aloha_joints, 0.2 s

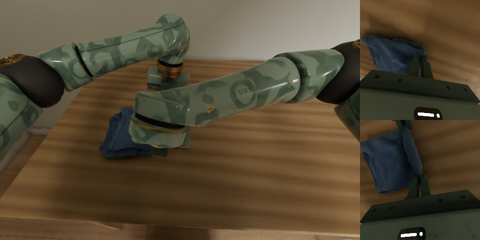R joints 111 5 -94 117 -145 105 82, 435 62 850, 37 12 -92, 0 -99 -13, 6. L joints 103 13 -83 76 139 -134 -67, 561 68 852, -14 14 -98, 0 -99 -14, 7. Torso joints 174. Base. Head 3 50. Camera 222 4 1200, 64 3 -77, 5 -100 0
[1.805, 0.220, -1.457, 1.323, 2.421, -2.333, -1.165, 0.06, 1.931, 0.088, -1.648, 2.042, -2.522, 1.830, 1.430, 0.06, 0.174, 0.000, 0.000, 0.000, 0.051, 0.872]

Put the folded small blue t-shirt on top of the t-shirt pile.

[1.871, 0.230, -1.473, 1.322, 2.506, -2.362, -1.147, 0.04, 1.976, 0.077, -1.599, 2.027, -2.471, 1.859, 1.404, 0.03, 0.174, 0.000, 0.000, 0.000, 0.048, 0.870]
